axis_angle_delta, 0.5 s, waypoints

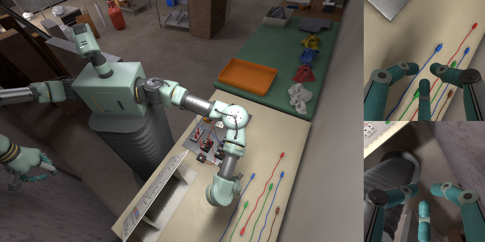R 436 -119 401, 0 0 -100, 0 -100 0, 23, tips 0 -19 146, 17 9 147, -17 10 147. L 322 602 122, -45 40 -80, -59 54 60, 20, tips 0 18 147, 16 -9 147, -16 -9 147. Base. Camera 569 456 947, -58 -16 -80, -13 99 -10

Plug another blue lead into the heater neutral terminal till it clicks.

right position: 0.0 0.0 0.0; gripper: 2.3; thumb: 0.0 0.0 0.0; index: 0.0 0.0 0.0; middle: 0.0 0.0 0.0
left position: -4.7 9.7 -8.5; rotation: 0.58 0.73 0.37 24.7; gripper: 2.1; thumb: 0.0 0.0 0.0; index: 0.0 0.0 0.0; middle: 0.0 0.0 0.0
base: 0.0 0.0 0.0
